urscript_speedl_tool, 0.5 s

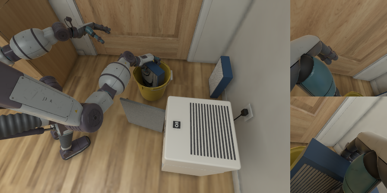R 8 852 726, 31 95 5, 80 -29 52, 66, tips 21 16 153, 29 100 154, 6 104 155. L -288 648 832, 88 44 -17, -10 -17 -98, 119, tips 21 14 152, 30 -130 154, 6 -130 154. Camera 1172, -4 87 50, 100 4 0

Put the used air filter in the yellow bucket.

speedl(in_tool([0.000, -0.001, -0.004, 0.00, 0.00, 0.00]), a=5) # right
rq_move(76) # right
set_thumb([0.000, -0.012, 0.000]) # right
set_index([0.000, 0.014, 0.000]) # right
set_middle([0.000, 0.008, 0.000]) # right
speedl(in_tool([0.000, 0.000, 0.000, 0.00, 0.00, 0.00]), a=5) # left
rq_move(0) # left
set_thumb([0.000, 0.000, 0.000]) # left
set_index([0.000, 0.000, 0.000]) # left
set_middle([0.000, 0.000, 0.000]) # left
